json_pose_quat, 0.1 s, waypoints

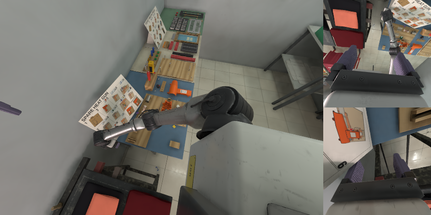R 553 -92 906, 0 0 -100, -99 12 0, 76. L 506 -21 1521, 0 0 -100, 0 -100 0, 94. Base. Head -75 63. Camera 176 -61 1717, 12 -44 -89, -97 -26 0
{"right": {"position": [0.553, -0.092, 0.906], "rotation": [0.000, 0.662, -0.749, -0.001], "gripper": 0.076}, "left": {"position": [0.506, -0.021, 1.521], "rotation": [0.000, -1.000, 0.000, 0.000], "gripper": 0.094}, "base": [0.000, 0.000, 0.000], "head": [-1.309, 1.096]}

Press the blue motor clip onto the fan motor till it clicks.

{"right": {"position": [0.550, -0.098, 0.906], "rotation": [0.000, 0.668, -0.744, -0.001]}, "left": {"position": [0.505, -0.021, 1.521]}, "base": [0.001, 0.000, 0.001], "head": [-1.306, 1.095]}
